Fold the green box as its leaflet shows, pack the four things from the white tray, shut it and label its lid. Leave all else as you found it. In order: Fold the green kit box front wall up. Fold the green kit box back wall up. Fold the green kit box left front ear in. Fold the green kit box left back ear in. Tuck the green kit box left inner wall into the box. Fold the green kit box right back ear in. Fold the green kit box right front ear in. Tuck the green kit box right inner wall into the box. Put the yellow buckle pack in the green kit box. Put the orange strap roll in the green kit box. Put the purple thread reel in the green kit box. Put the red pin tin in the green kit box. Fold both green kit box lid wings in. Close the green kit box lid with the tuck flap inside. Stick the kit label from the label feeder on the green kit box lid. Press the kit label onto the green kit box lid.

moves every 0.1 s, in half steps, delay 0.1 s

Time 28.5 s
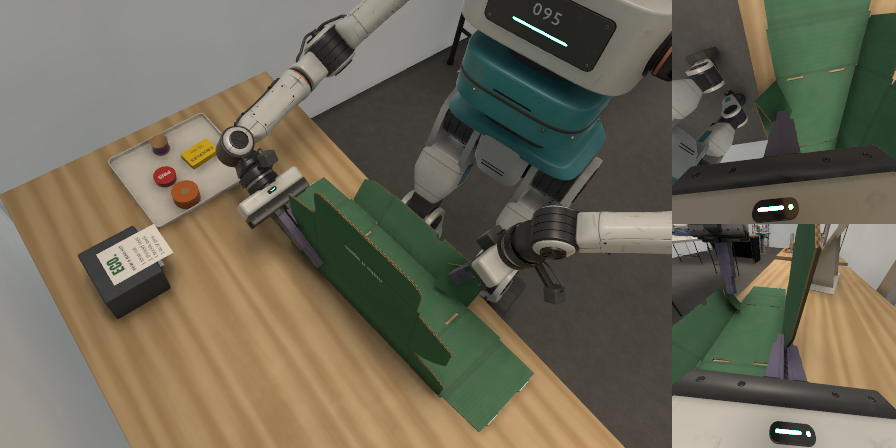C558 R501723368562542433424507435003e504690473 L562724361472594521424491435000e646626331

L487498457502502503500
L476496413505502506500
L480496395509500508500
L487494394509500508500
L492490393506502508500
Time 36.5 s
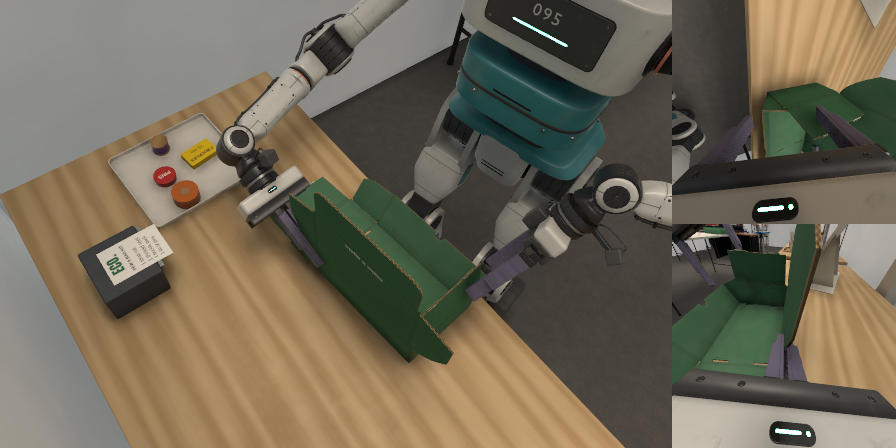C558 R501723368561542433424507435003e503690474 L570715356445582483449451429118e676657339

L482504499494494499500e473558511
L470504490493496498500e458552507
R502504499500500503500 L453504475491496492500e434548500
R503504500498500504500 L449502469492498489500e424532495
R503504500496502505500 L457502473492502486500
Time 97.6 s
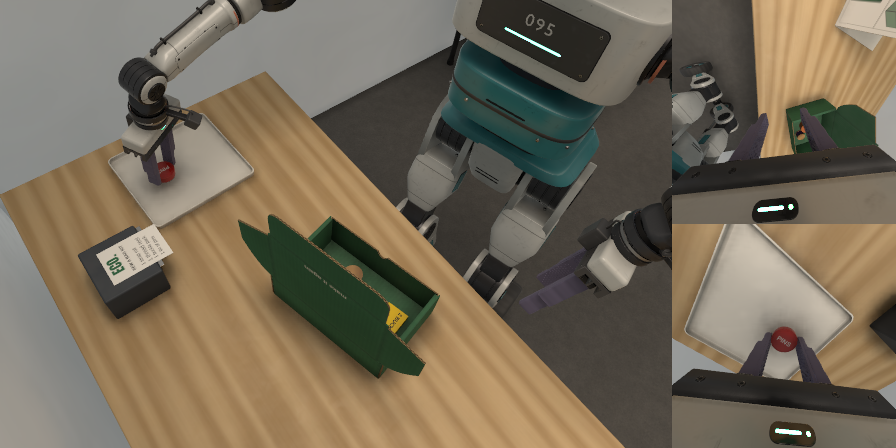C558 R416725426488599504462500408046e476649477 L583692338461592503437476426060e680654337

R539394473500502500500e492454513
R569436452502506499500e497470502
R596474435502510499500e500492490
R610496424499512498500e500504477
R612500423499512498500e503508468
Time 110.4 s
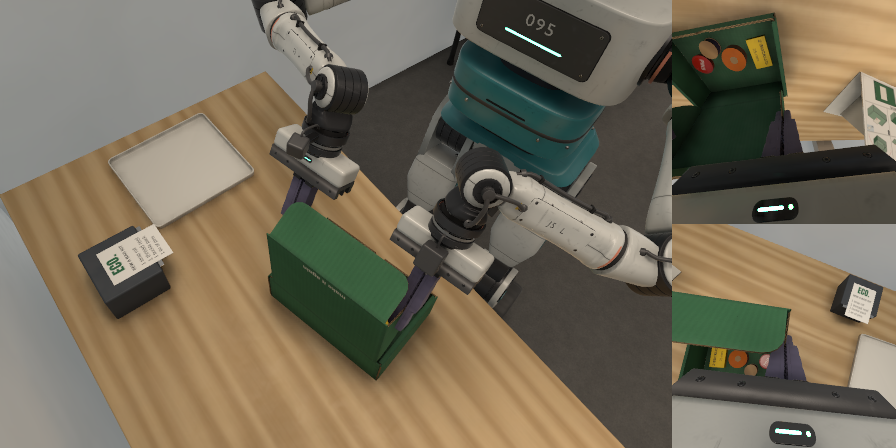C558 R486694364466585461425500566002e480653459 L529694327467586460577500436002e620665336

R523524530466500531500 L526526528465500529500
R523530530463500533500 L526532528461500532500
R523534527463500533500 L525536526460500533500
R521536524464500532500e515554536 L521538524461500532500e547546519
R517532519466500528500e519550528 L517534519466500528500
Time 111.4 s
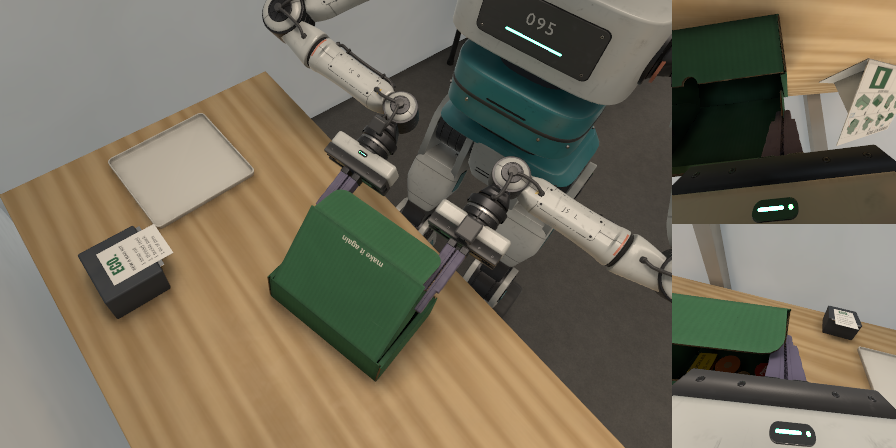C558 R494705374439539430425501566002e483671475 L538705337441538429577501436002e639681341

L500500500500500500520
hold
hold
hold
hold
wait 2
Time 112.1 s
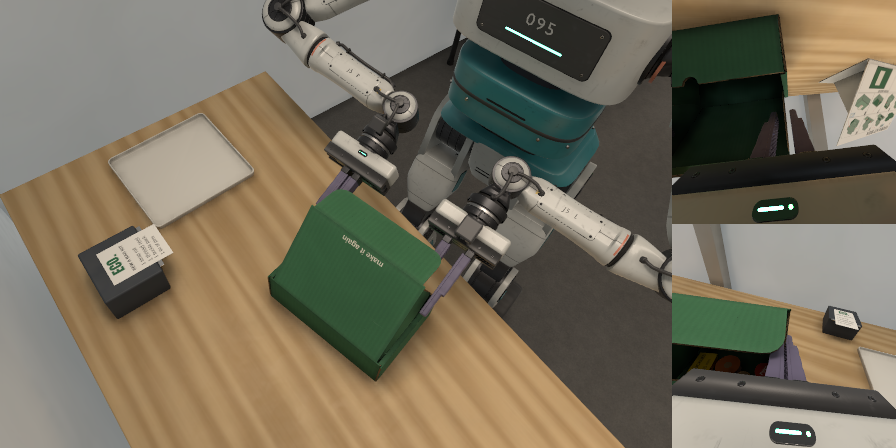C558 R495705374440539430425501566002e483671475 L538705337441538429577501436022e639682341

L500500500497500502500
L502498503494502505500
L511492514487506512500
L521486524479514521500
L530480533473530528500
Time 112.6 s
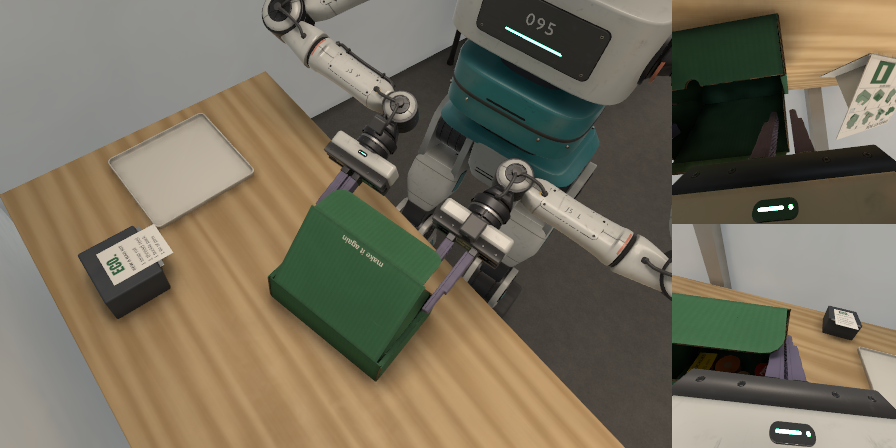C558 R494705374440539430425501566002e483671475 L540704340434526429574502432022e644683342

L534478532475542529500e604464484
L539482495494532505500e597432472
L541482451516514475500e581404464
L529470433527504462500e552392466
L504454442525500463500
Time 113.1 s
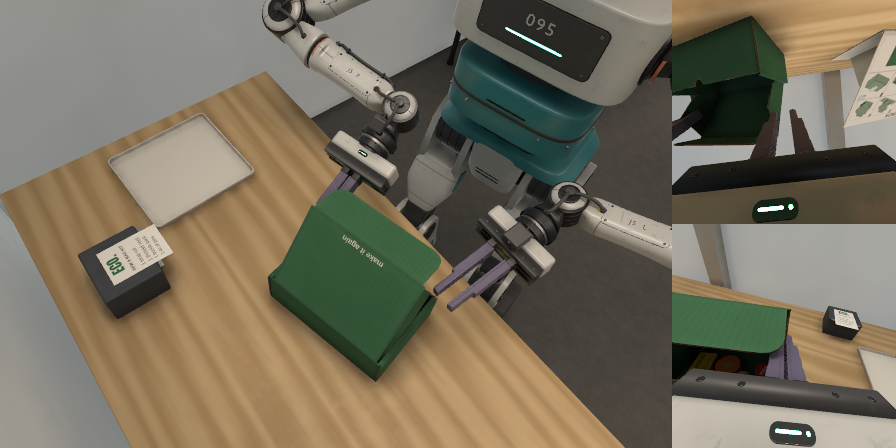C558 R495705374440539430425501566002e483672475 L550698335421529446557501418022e666664335

L481440452520500467517
L467438480519506465500
L459440521518514461500
L460450556512528456529
L465468577502544453500
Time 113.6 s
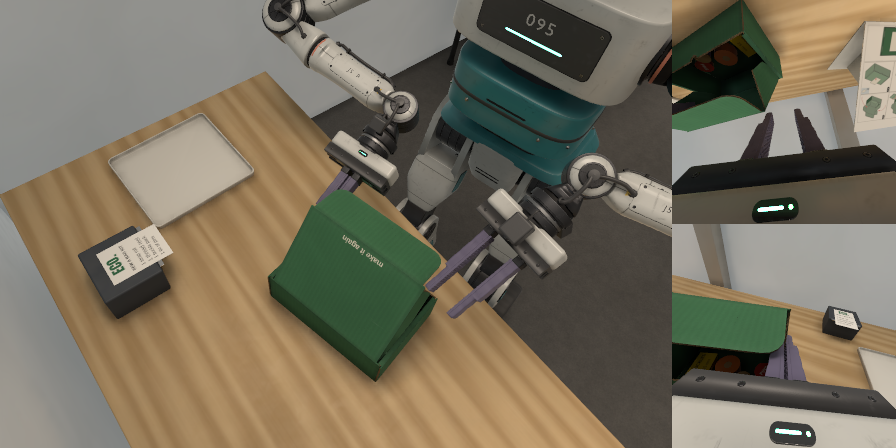C558 R494705374440539430425501566002e483672475 L541681335432562460547495412051e654643327

Re500500500 L469484581498556454511e431436495
L467494583498560454500e424444500
L464502578498560454504e408454507
L462510572498560454500
L458516560497560457500
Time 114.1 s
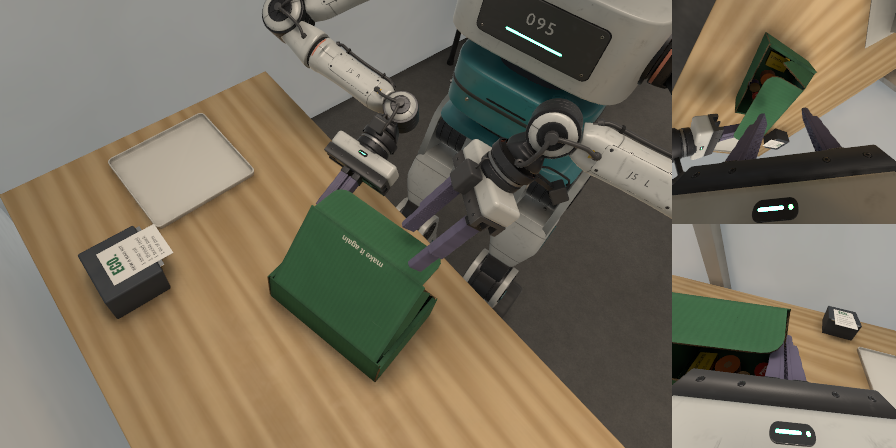C558 R494705374439539430425501566002e483671475 L530680357455589493483484403066e630629328

L453520548497560457500
L452522539495560456500
L453524531496560458500
L463520521496546468500
L478512511498522484500
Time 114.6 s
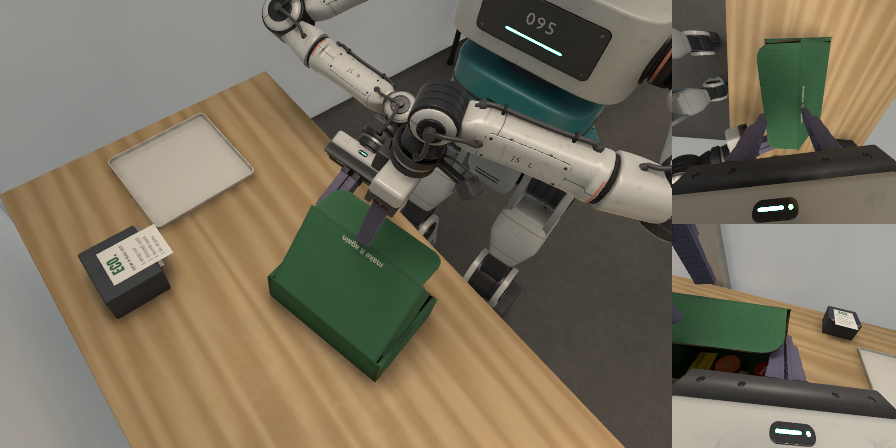C558 R494705374439539430425501566002e483671475 L519685366488599504437496422066e599627342

L491504502
hold
hold
hold
L496510495
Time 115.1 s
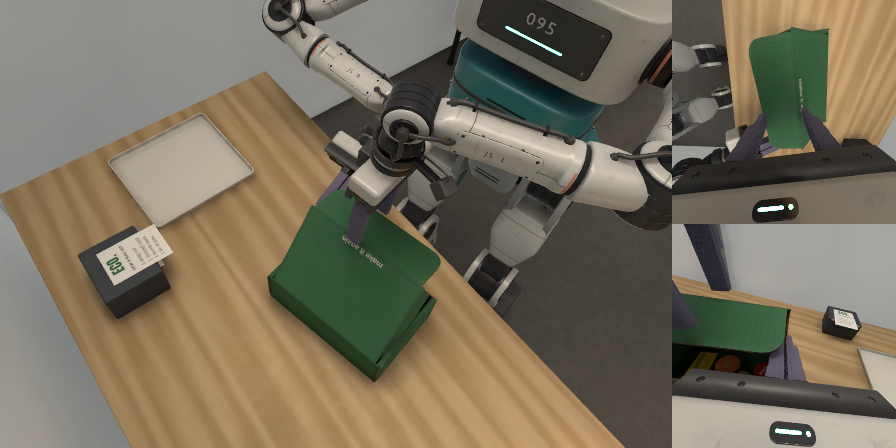C558 R494705374439539430425501566002e483671475 L518686366490599504435497424066e597627343

R500500500497500500520 L493522490500502500500
L490528490
L490524490
R500498500497500502500 L492514493
R505496504492498506500
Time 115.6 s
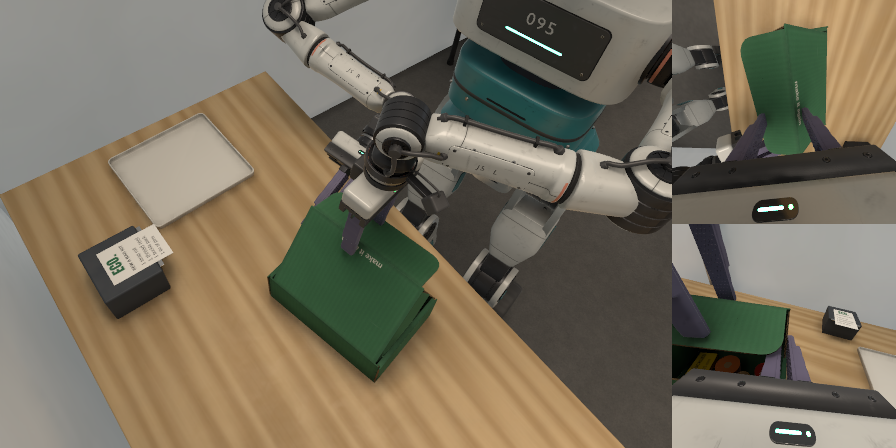C558 R495705374439536430425501566022e483671475 L516691364490599504435497424066e596630344

R514492515484492512500
R521486527476484518500
R528480534469470521500
R526480538469460519500
R487486540500470503500e480426596
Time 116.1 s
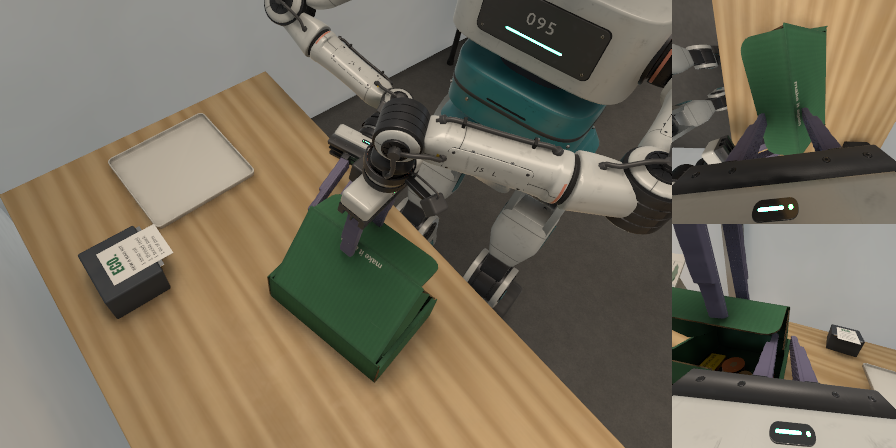C558 R500701382452511413413502549022e483670492 L516691364490599504435497424066e596630344

R443492538535486486488e479394584
R422500514545496481500e482400556
R420512490543500480500
R422520466540500480500
R434522442540500480500
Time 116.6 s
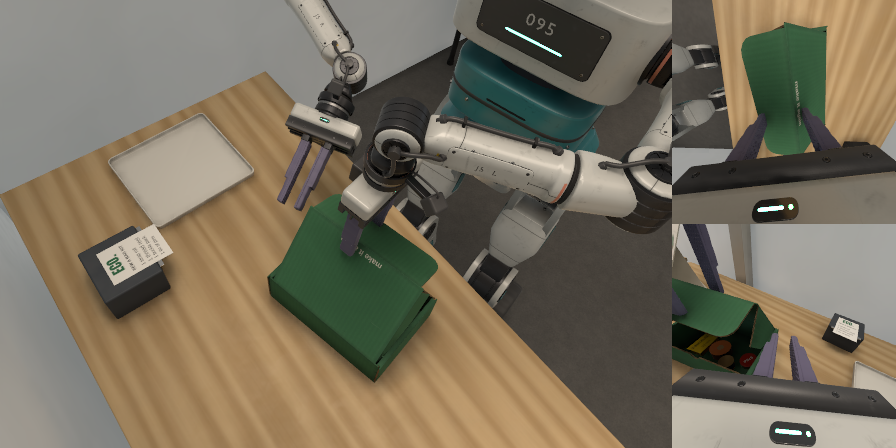C558 R481703383462548421410500543022e478648502 L516691364490599504435497424066e596630344

R449520423539498478500
R474516407531496471500e482456391
R497510394519492463500 Le500496500
R517508389512492456485
R529512393507492452500
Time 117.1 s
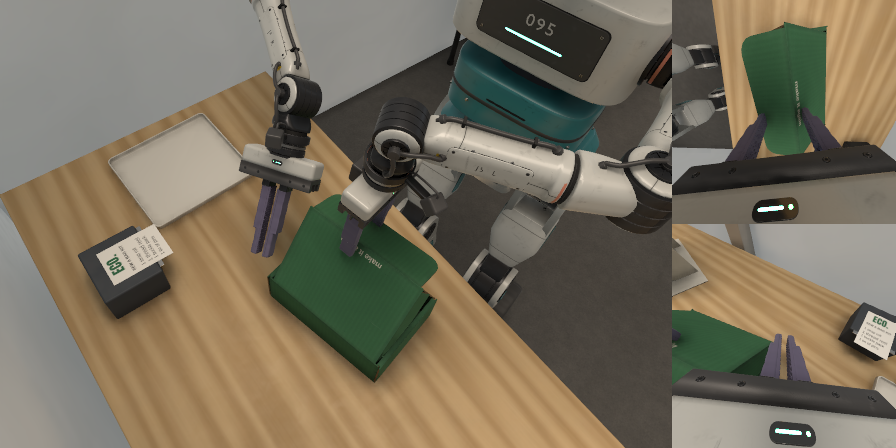C558 R475706357484573434410517539000e475638474 L516691364490599504435497424066e596630344

R542528400504490446500e520544407
R553544412504488442500e529578413
R559566435505488441500
R559572452505490444500
R553560480501494462500
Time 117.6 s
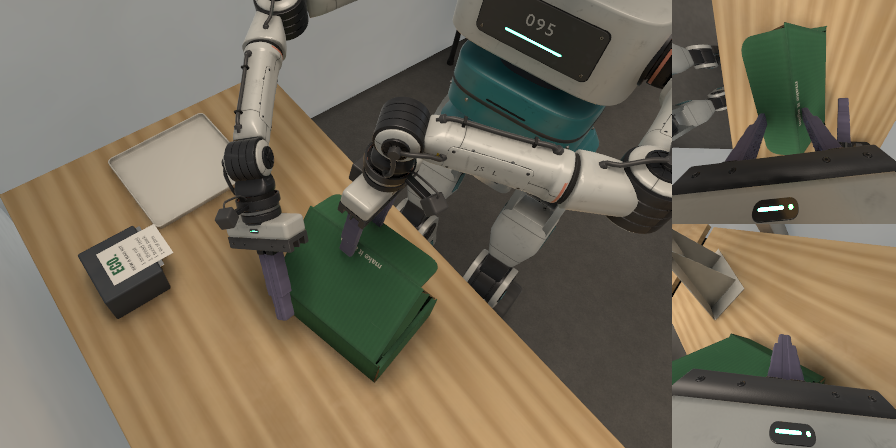C558 R489718335530573438426558533000e484656449 L516691364490599504435496424066e596630344

R540538500499498486500
R520516507
R508506504500500500500
hold
hold
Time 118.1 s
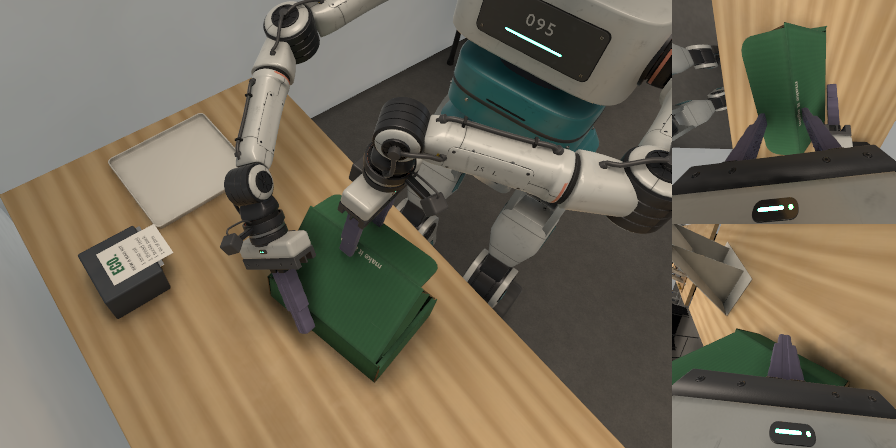C558 R494723335535570438429563532000e486660449 L516691364490599504435496424066e596630344

L503512500489500508485
L503522500479500519500
L503530500474500522500
L501534502474500522488e522494486
L500538500474500522500e513500490
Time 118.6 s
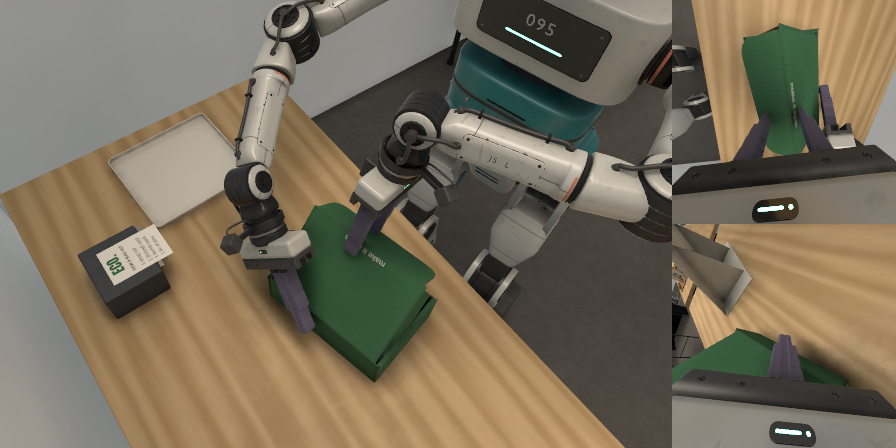C558 R495723335535570438429563532000e486660449 L517697364475596486437473427051e601629340

L498536497476500521496e508504494
L496534495477500520500e505508496
L496534495481500517500
L496532495488500511500
L498532497497500502504
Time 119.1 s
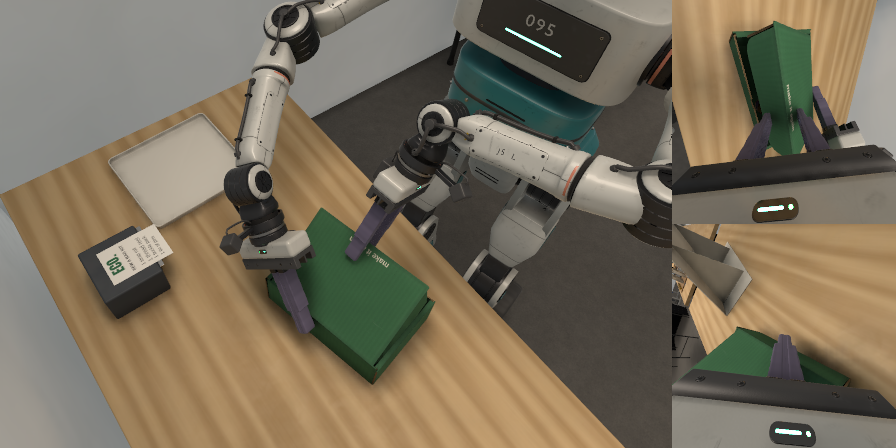C558 R494723335535570438429563532000e486660449 L516705364459586469444450434048e602632339

L499530496
L500528497503500498510
R501502502 L509522508512500489500
L520516520521500481509
L522518526527500477500
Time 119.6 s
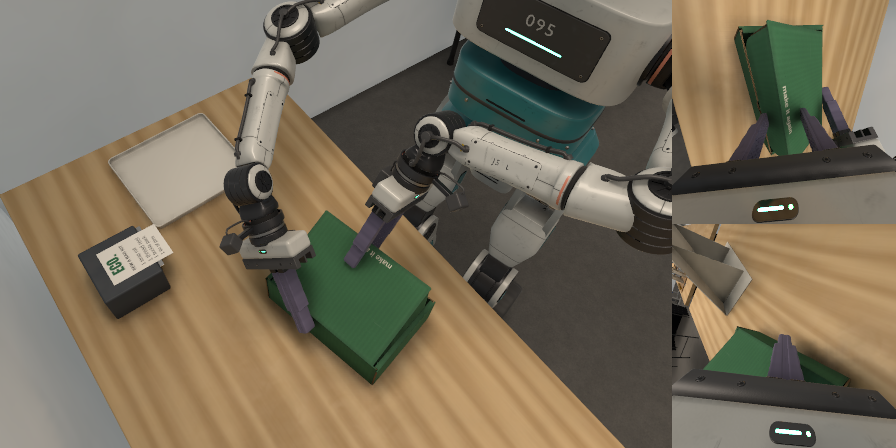C558 R494723335535570438429563532000e486660449 L518711366466591476441459431069e602635339

R495494504 L520520523529500475506
R475464514 L516526521527500477500
R453432531500500500512 L512528516523500480500
R446422551e469458549 L508530511513500488500
R448432567500500500536e468460564 L505530506
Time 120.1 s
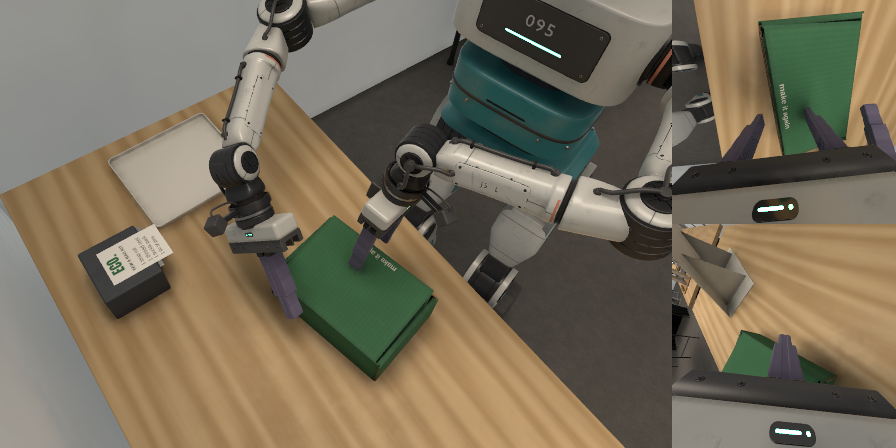C558 R486711342535570438429563532000e481654456 L522717370482598495436485425075e601640340

R454440578e471468575 L502528503
R463446586502498499540e478476580 L501516502502500499500
R473448591502498499538e484478588 L498482501
R483450593500500500539e487472592 L496454498500500500485
R498454597 L481448475498500504500
